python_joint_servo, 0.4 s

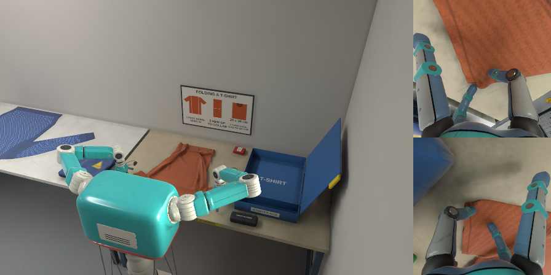R joints 78 72 -92 109 87 -66 -43, 430 -325 20, 0 0 -100, -11 99 0, 33, tips 0 -23 123, 95 0 110, 0 23 123, -96 0 109. L joints 63 69 -72 111 -99 77 -42, 421 307 19, 0 0 -100, -13 -99 0, 33, tips 0 23 123, 96 0 109, 0 -23 123, -96 0 108. Torso joints 401. Base. Camera -917 -684 1456, 78 25 -58, 30 -95 -1
right.servo_j([1.358, 1.255, -1.604, 1.909, 1.526, -1.148, -0.747])
right.gripper.move(0.033)
right.move_thumb(0.000, -0.023, 0.123)
right.move_index(0.095, 0.000, 0.110)
right.move_middle(0.000, 0.023, 0.123)
right.move_ring(-0.096, 0.000, 0.109)
left.servo_j([1.102, 1.203, -1.256, 1.944, -1.723, 1.344, -0.725])
left.gripper.move(0.033)
left.move_thumb(0.000, 0.023, 0.123)
left.move_index(0.096, 0.000, 0.109)
left.move_middle(0.000, -0.023, 0.123)
left.move_ring(-0.096, 0.000, 0.108)
torso.move(0.401)
base.move(0.000, 0.000, 0.000)

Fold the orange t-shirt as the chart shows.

right.servo_j([1.358, 1.245, -1.626, 1.902, 1.518, -1.127, -0.744])
right.move_index(0.097, 0.000, 0.107)
right.move_middle(0.000, 0.024, 0.123)
right.move_ring(-0.095, 0.000, 0.109)
left.servo_j([1.091, 1.194, -1.263, 1.933, -1.736, 1.333, -0.726])
left.move_ring(-0.096, 0.000, 0.109)
torso.move(0.403)
